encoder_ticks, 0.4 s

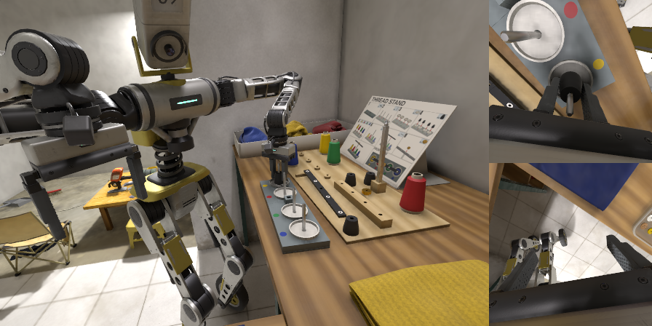R joints 146 84 -128 126 -76 102 -139, 310 -347 1038, 0 0 -100, 0 -100 0, 110. L joints 95 62 -118 137 -105 72 -16, 287 215 856, -1 0 -100, -100 5 1, 34. Torso joints 399. Base. Camera 681 -445 1208, -60 72 -35, 79 61 -9
3708,3008,595,3476,1189,3206,466,110,3135,2751,703,3603,850,2872,1865,34,399,0,0,2048

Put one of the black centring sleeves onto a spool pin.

3708,3007,594,3476,1189,3205,466,110,3126,2749,700,3601,838,2867,1868,25,398,0,0,2048
